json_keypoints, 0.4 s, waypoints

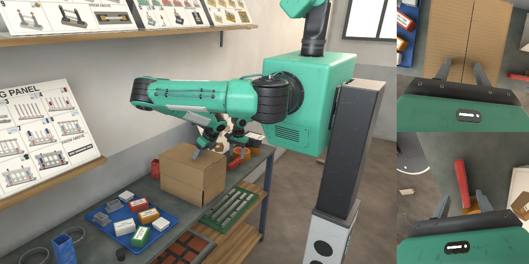R 470 -275 881, 0 1 -100, 100 4 0, 60. L 482 53 1008, 44 3 -90, 6 -100 0, 54. Base. Camera -259 976 1619, 58 -72 -39, -78 -63 1
{"right": {"points": [469.8, -275.6, 1001.0, 429.9, -276.0, 880.9, 510.0, -273.0, 881.0]}, "left": {"points": [428.5, 49.7, 1115.5, 483.7, 16.0, 1007.9, 479.6, 90.0, 1008.1]}, "base": [0.0, 0.0, 0.000]}

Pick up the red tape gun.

{"right": {"points": [473.9, -305.3, 961.5, 439.1, -305.5, 841.5, 508.8, -302.9, 841.5]}, "left": {"points": [429.3, 51.7, 1110.0, 483.5, 17.9, 1001.9, 479.5, 91.6, 1002.0]}, "base": [0.0, 0.1, 0.000]}
